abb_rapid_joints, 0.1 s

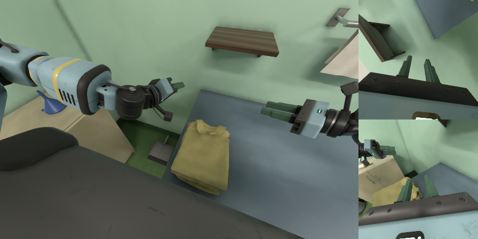R joints 115 65 -98 115 -46 19 -50, 530 -152 244, 41 85 -33, 90 -44 -1, 33. L joints 134 54 -124 136 4 -57 -25, 537 166 236, 90 -31 -32, -4 67 -75, 33. Torso joints 423. Base. Head 20 52. Camera 176 26 525, 58 21 -78, 35 -94 0
T_ROB_R: MoveAbsJ [114.7,65.4,-97.6,115.0,-46.1,18.6,-50.0], vmax, fine, tool0;
T_ROB_R: g_MoveTo 32.9;
T_ROB_L: MoveAbsJ [134.4,53.7,-124.0,135.8,4.4,-56.9,-25.0], vmax, fine, tool0;
T_ROB_L: g_MoveTo 33.1;
Set_torso [423.3];
Set_base [0.0,0.0,0.0];
Set_head [20.2,51.6];

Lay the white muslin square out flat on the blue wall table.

T_ROB_R: MoveAbsJ [108.1,65.9,-92.3,114.8,-34.3,14.1,-61.8], vmax, fine, tool0;
T_ROB_R: g_MoveTo 35.9;
T_ROB_L: MoveAbsJ [131.4,56.3,-124.1,134.1,-8.4,-53.0,-25.5], vmax, fine, tool0;
Set_torso [422.0];
Set_head [20.1,51.5];
